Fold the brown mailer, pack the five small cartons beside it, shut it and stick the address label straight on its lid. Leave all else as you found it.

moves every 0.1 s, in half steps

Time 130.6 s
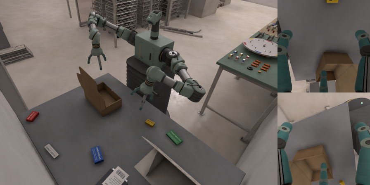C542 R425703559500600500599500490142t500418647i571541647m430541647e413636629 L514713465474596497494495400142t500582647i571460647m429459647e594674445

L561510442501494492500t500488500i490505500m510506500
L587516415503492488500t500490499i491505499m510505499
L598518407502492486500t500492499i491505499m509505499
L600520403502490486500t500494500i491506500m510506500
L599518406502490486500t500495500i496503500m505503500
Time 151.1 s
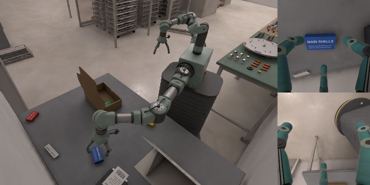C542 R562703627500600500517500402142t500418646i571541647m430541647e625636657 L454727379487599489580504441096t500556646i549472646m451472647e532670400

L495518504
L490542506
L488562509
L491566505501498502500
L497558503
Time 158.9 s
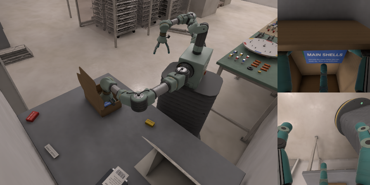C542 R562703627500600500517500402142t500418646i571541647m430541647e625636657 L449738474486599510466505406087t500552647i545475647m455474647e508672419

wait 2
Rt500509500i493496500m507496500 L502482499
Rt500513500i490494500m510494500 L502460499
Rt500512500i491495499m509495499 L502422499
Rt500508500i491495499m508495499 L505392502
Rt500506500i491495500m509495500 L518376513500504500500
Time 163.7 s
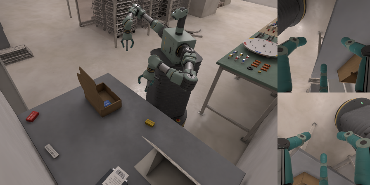C542 R482703634500600500586500448067t500459646i536521646m464520647e495636701 L523717510484599505500505400087t500552647i545475647m455474647e587665461

B525441590
B525442588
B524444586
B523446584
B522447581
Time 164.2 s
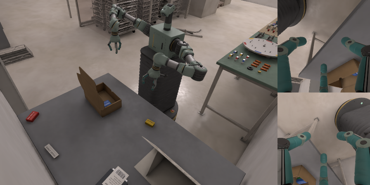C542 R453703618500600500598500480067t500459646i536521646m464520647e448636687 L534717515483599499534505406087t500552647i545475647m455474647e608665488

B521449577
B519452573
B518455569
B517458564
B516461559
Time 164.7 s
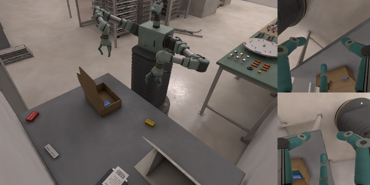C542 R437703601500600500600500504067t500459646i536521646m464520647e413636666 L540717521484599495555505416087t500552647i545475647m455474647e619665513

B514465553
B512468548
B510472541
B508477535
B507482528
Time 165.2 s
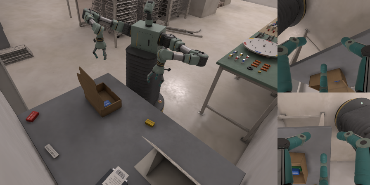C542 R427703586500600500598500522067t500459646i536521646m464520647e395636648 L543717525485599492569505428087t500552647i545475647m455474647e623665531

B505486522
B503490515
B501494508
B500497504
B498496505
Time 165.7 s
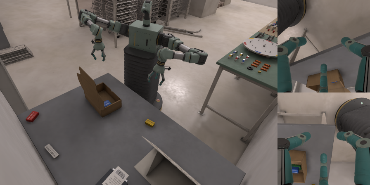C542 R426703582500600500596500527067t500459646i536521646m464520647e390636642 L544717527485599492573505431087t500552647i545475647m455474647e623665536

B496493510
B493489516
B491484522
B489480527
B487476533
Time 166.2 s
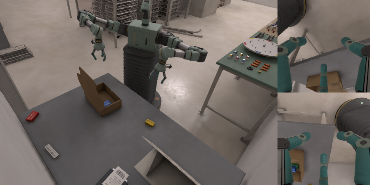C542 R426703581500600500595500532067t500459646i536521646m464520647e386636639 L547717533485599491576505435087t500552647i545475647m455474647e625665548

B484472538
B482468544
B481465549
B480461553
B478458557
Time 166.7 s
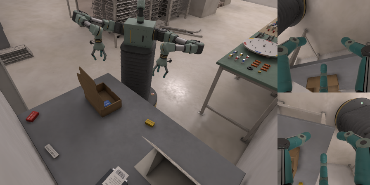C542 R425702581500600500588500547067t500459646i536521646m464520647e376636632 L553717553487598489586505449087t500552647i545475647m455474647e627665580

B476455562
B475452567
B473448570
B472445573
B471443577
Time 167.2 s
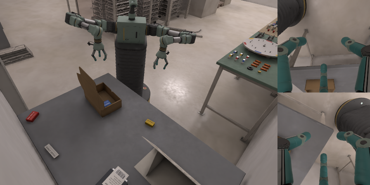C542 R425703580500600500575500567067t500459646i536521646m464520647e365636618 L555717584490599486595505471087t500552647i545475647m455474647e621665627

B471441580
B470439583
B469437585
B468435587
B467434589
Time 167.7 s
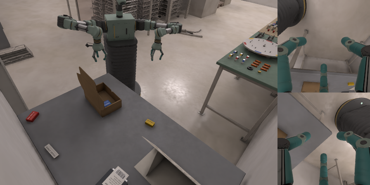C542 R424703579500600500552500585067t500459646i536521646m464520647e356636598 L548717620495599484600505500087t500552647i545475647m455474647e599665680

B467433591
B467432591
B467432592
B466432592
B466431593
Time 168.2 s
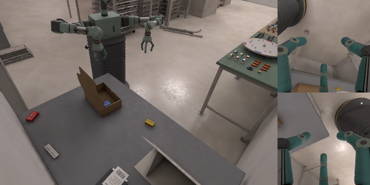C542 R424703577500600500522500598067t500459646i536521646m464520647e354636574 L528717656500599483595505532087t500552647i545475647m455474647e557665730

B466431592
B467432591
B468433590
B468434589
B468436587
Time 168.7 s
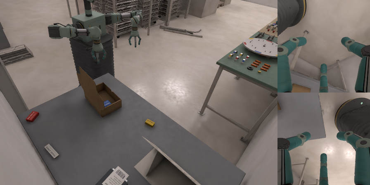C542 R424703576500600500490500599067t500459646i536521646m464520647e359636550 L498717683506599484580505560087t500552647i545475647m455474647e502665762

B469437585
B470439583
B470441580
B471443577
B472445574
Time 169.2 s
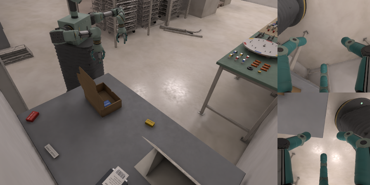C542 R424703574500600500464500593067t500459646i536521646m464520647e369636531 L467717698510599486561505579087t500552647i545475647m455474647e445665776

B474448570
B475452566
B477455562
B478458558
B479461553
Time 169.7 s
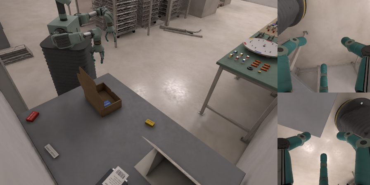C542 R425703573500600500441500581067t500459646i536521646m464520647e382636519 L436717703513599489539505592087t500552647i545475647m455474647e400665774

B481465548
B483469543
B485472538
B487476533
B489480527
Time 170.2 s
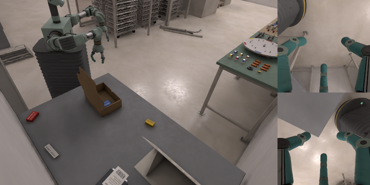C542 R426703573500600500430500571067t500459646i536521646m464520647e391636512 L417717703515599491525505597087t500552647i545475647m455474647e371665768

B491485522
B493488516
B495492511
hold
hold
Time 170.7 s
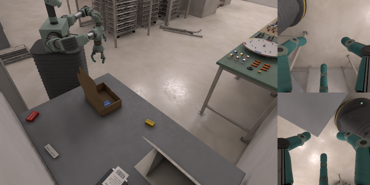C542 R426703572500600500426500568067t500459646i536521646m464520647e394636510 L410717702515599492520505598087t500552647i545475647m455474647e360665764

hold
hold
hold
hold
E495500
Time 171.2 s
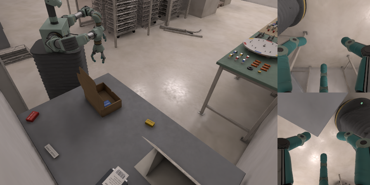C542 R426703573500600500426500568067t500459646i536521646m464520647e394636510 L410717702515599492520505598087t500552647i545475647m455474647e361665764

E476500
E445500
E409499
E380499
E362499
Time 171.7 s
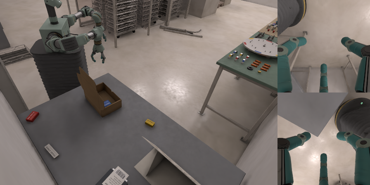C542 R426703573500600500426500568067t500459646i536521646m464520647e394636510 L410717702515599492520505598087t500552647i545475647m455474647e361665764

E359499
E372499
E398499
E435500
hold
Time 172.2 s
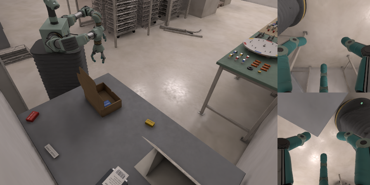C542 R426703573500600500426500568067t500459646i536521646m464520647e394636510 L410717702515599492520505598087t500552647i545475647m455474647e361665764

hold
hold
hold
hold
hold
R464502470505510506500
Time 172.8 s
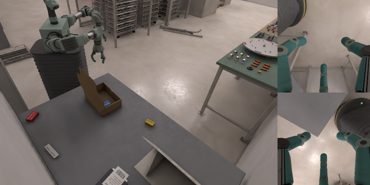C542 R426703573500600500426500568067t500459646i536521646m464520647e394636510 L410717702515599492520505598087t500552647i545475647m455474647e361665764

R427506440509520511500
R396510414511528517500
R387510406512530518500
R386510404513530520500
R387510406513530520500
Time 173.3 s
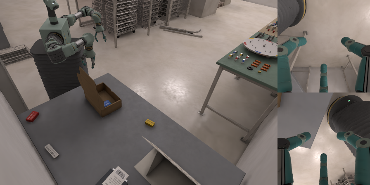C542 R406705556490599510441486580067t500459646i536521646m464520647e376647494 L410717702515599492520505598087t500552647i545475647m455474647e360665764

R387510406513530520500
R387510406511530520500
R389510405511530520500
R391510405508532519500
R394506405504536518500
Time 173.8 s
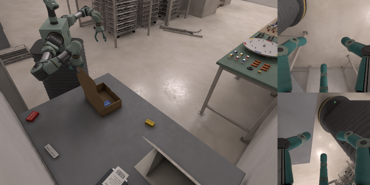C542 R386707539482596520460474588067t500459646i536521646m464520647e348674482 L410717702515599492520505598087t500552647i545475647m455474647e361665764

R399504404496542514500
R409500401489546512500
R418500397486548511500
R436500387485544507500e370452516
R455502375485540504500e384434518
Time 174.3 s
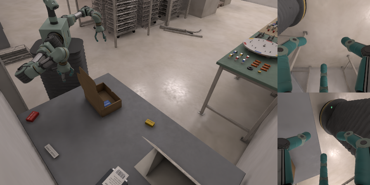C542 R367708516481596522494476597067t500459646i536521646m464520647e320682484 L410717702515599492520505598087t500552647i545475647m455474647e361665764

R480504365483534498500e408424516
R499508360483530495500e443428512
R514510356482526494500e473442508
R524512356484526492500e496462501
R533514359484526492500
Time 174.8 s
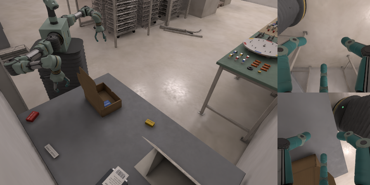C542 R367710491488598516512485598067t500459646i536521646m464520647e307669486 L410717702515599492520505598087t500552647i545475647m455474647e361664764

R544516363483526491500
R562518372483526491500
R579520381483526491500
R596522396483526491500e594512477
R609524406483526491500e606514480
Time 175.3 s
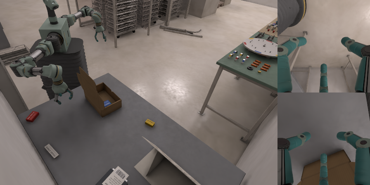C542 R380715465495600508530494595067t500459646i536521646m464520647e318668483 L410717702515599492520505598087t500552647i545475647m455474647e361665764

R617522415483526491500e616514485 Le503504498
R619522418484526492500
R620522420484526492500
R619522418484526490500
R620522420484526490500
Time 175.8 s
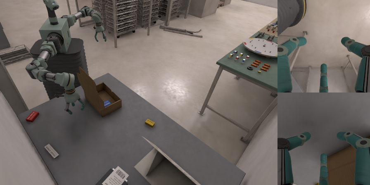C542 R404720447501600498546501589067t500459646i536521646m464520647e342670482 L410717702515599492520505598087t500552647i545475647m455474647e361665764

R613520423484524490500
R583514447488518494500
R546506471
hold
hold
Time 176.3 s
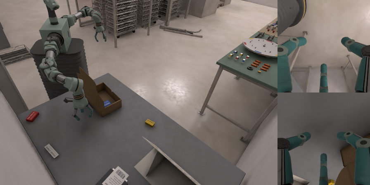C542 R419724437504600492557505582067t500459646i536521646m464520647e361669485 L410717702515599492520505598087t500552647i545475647m455474647e361665764

hold
hold
hold
hold
R501496504
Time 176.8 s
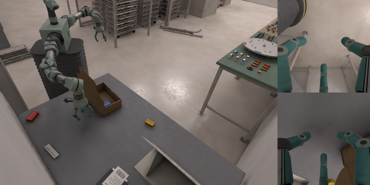C542 R420724437504600491556505582067t500459646i536521646m464520647e361669485 L410717702515599492520505598087t500552647i545475647m455474647e361665764

R502494506
hold
hold
hold
hold
B499499499
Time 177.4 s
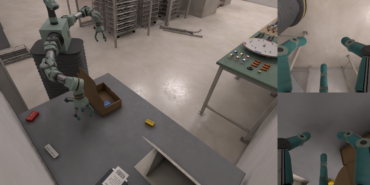C542 R420723437504600491556505582067t500459646i536521646m464520647e361669485 L410717702515599492520505598087t500552647i545475647m455474647e361665764

B496491496
B490477491
B484462484
R493508488502500499500 B479452480
B478448477
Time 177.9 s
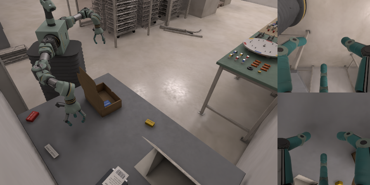C542 R408723420504599490560505580067t500459646i536521646m464520647e351669470 L409717685515599491524506597087t500552647i545475647m455474647e362665749

B478450479
B482458482
B487470487
B494486493
hold
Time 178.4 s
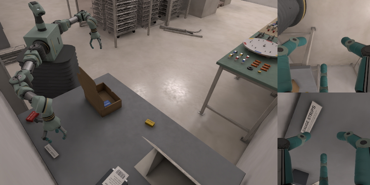C542 R390724395504600491564504577067t500459646i536521646m464520647e336669449 L406717659514599491529505596087t500552647i545475647m455474647e362665727

hold
hold
hold
hold
hold
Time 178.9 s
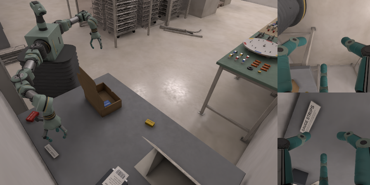C542 R391723396504599491564505577067t500459646i536521646m464520647e336669449 L406717661514599491529505596087t500552647i545475647m455474647e363665727

hold
hold
R477514494500500500500
R457534481
R436552470503502500500
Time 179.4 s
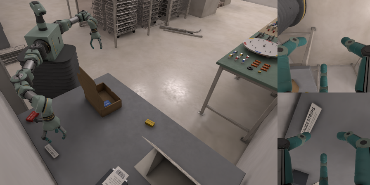C542 R389726395503600491564505577067t500459646i536521646m464520647e335669449 L406717661514599490529505596087t500552647i545475647m455474647e363665727

R433556470
R444564476503500500500
R461570485501500501500 L499498501
R479562493
R490548498
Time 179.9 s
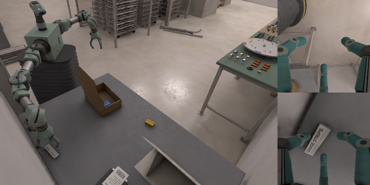C542 R379739390503600493564504577067t500459646i536521646m464520647e332672448 L406717661514599490529505596087t500552647i545475647m455474647e363665727

R494526500
hold
hold
Rt500504500i497498500m504498500
R499500501t500511500i490494500m510494500
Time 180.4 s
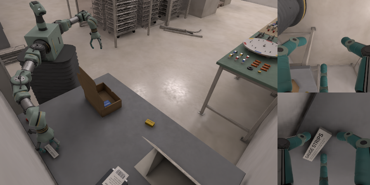C542 R378743390503600493564504576065t500460646i535521646m465520647e333672448 L406717661514599490529505596087t500552647i545475647m455474647e363665727

Rt500511500m510494500
Rt500511500i490494500m511494500
Rt500511500i491494500m510495500
Rt500502500i498499500m503498499
Rt500505498i494496498m506496497
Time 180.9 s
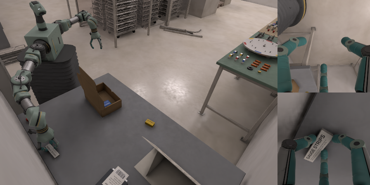C542 R378743390503600493564504576039t500472647i524515647m478514647e333672448 L406717661514599490529505596087t500552647i545475647m455474647e363665727

Rt500509495i490493495m509492494
Rt500510495
Rt500513495i492492496m508491496
Ri496492498m505492498
Rt500513496
